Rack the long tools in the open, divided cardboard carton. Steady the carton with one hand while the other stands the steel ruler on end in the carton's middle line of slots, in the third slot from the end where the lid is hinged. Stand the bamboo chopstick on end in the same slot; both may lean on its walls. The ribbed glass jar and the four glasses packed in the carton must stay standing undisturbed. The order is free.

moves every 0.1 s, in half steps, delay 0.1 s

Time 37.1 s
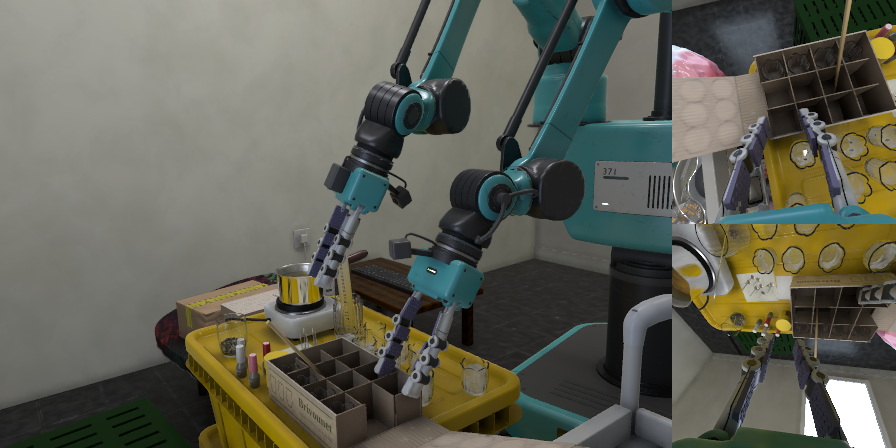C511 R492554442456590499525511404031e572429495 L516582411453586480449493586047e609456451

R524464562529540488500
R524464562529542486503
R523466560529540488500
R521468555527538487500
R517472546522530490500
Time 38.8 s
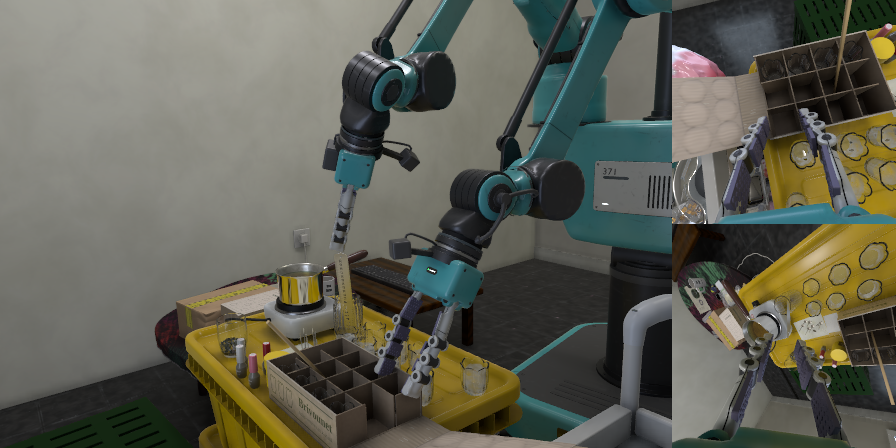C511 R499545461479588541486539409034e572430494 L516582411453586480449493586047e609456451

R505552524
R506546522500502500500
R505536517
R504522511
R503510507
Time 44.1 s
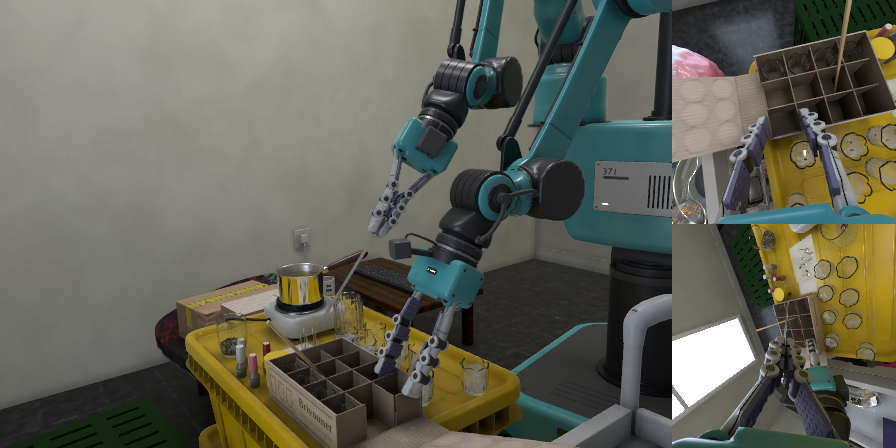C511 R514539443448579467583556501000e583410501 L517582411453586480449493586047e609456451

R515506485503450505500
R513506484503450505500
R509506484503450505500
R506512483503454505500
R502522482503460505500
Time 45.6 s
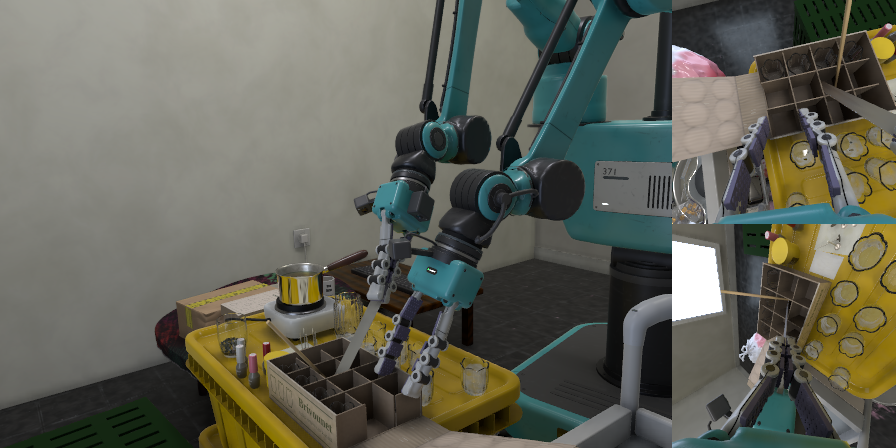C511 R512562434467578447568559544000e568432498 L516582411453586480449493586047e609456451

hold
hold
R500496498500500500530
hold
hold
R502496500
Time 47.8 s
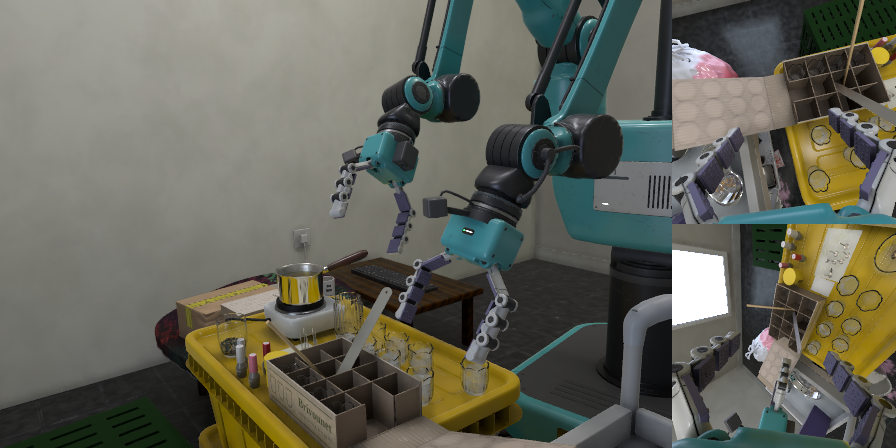C511 R508542447467578447568558544116e571415509 L527567402453586480449493586116e615441447

hold
hold
hold
L502496500
R502496500
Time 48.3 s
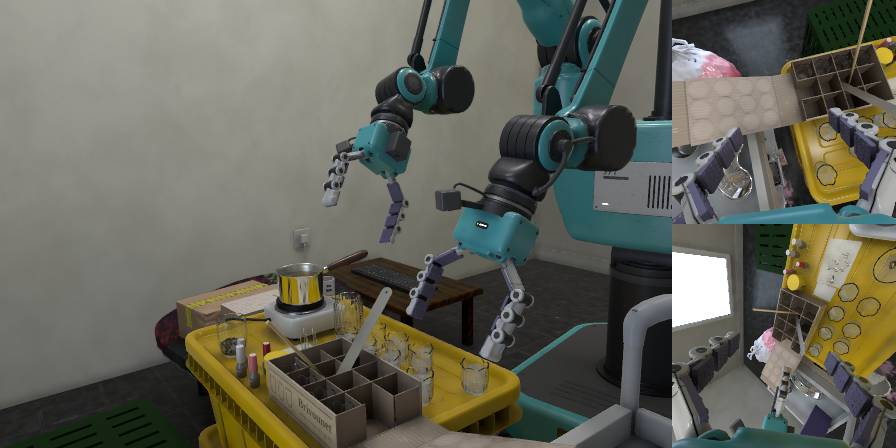C511 R506540448467578447568559544116e572412512 L529565400454586480449493586116e617438445

hold
hold
hold
hold
hold
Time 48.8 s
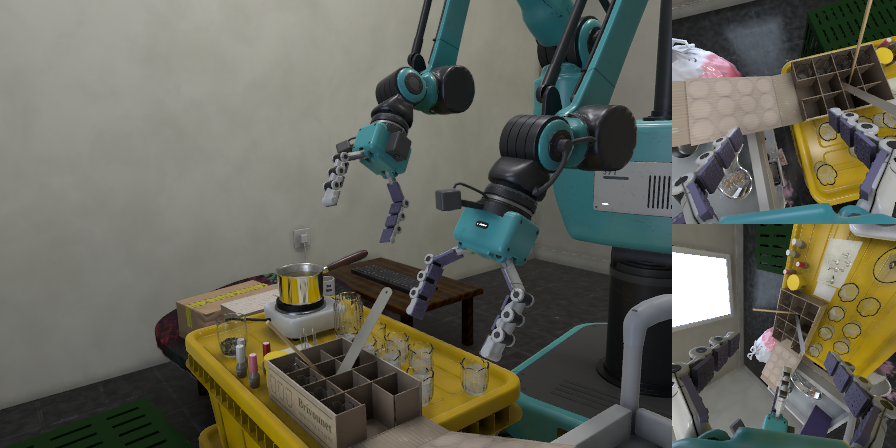C511 R506540448467578447568559544116e572412512 L529565400454586480449493586116e617438445

done
